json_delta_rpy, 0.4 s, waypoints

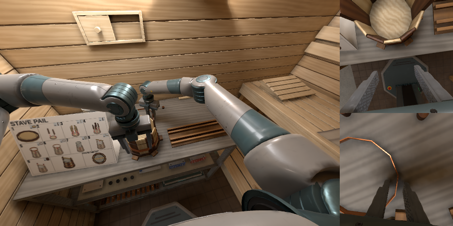R 724 -26 885, 0 0 -100, -55 -83 0, 30. L 398 49 1063, 0 0 -100, 1 -100 0, 80. Base. Camera 137 -19 1508, 69 -17 -71, -24 -97 0

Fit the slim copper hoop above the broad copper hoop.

{"right": {"position": {"x": 0.0, "y": 0.0, "z": -8.0}, "rotation": {"roll": 0.1, "pitch": -0.4, "yaw": 0.0}}, "left": {"position": {"x": 0.9, "y": -0.7, "z": 0.2}, "rotation": {"roll": -0.2, "pitch": -0.5, "yaw": -0.1}}, "base": {"forward": -0.2, "left": 0.2, "turn_left": 0.0}}
